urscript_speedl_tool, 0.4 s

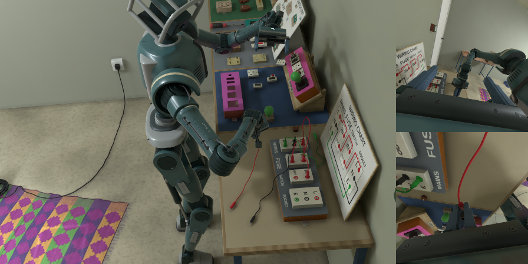R 110 1383 1448, 9 88 47, -93 24 -28, 10. L 195 1090 1632, -13 7 -99, -98 -14 12, 110. Base. Camera 2320, -6 68 73, 100 9 0

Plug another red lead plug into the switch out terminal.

speedl(in_tool([0.175, -0.143, -0.151, 0.08, 0.85, -0.71]), a=5) # right
rq_move(255) # right
speedl(in_tool([0.000, 0.000, 0.000, 0.00, 0.00, 0.00]), a=5) # left
rq_move(0) # left
set_base([0.000, 0.000, 0.000])
